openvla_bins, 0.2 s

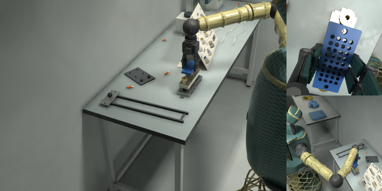R 261 -165 1918, 7 81 58, 89 22 -41, 55. Base. Camera 1140, -5 -81 -58

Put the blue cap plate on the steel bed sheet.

128 130 130 128 129 129 107 128 128 128
